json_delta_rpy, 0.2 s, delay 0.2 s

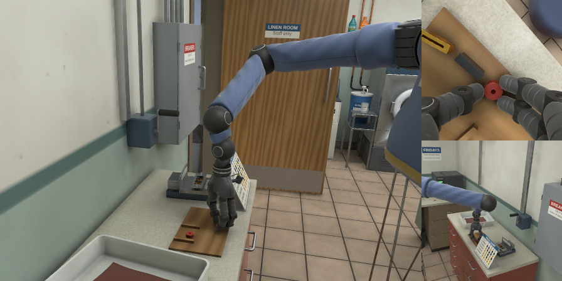R 615 -290 30, 1 1 -100, -49 87 0, 18, tips 0 -22 176, 15 19 178, -15 18 178. Camera 676 745 650, -2 -95 -30, -100 1 3

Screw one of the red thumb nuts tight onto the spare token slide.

{"arm": {"grip": 0.00, "thumb": {"thumb_x": 0.0, "thumb_y": 8.6, "thumb_z": -2.9}, "index": {"index_x": 0.0, "index_y": -3.6, "index_z": -2.2}, "middle": {"middle_x": 0.0, "middle_y": -3.5, "middle_z": -2.0}}}
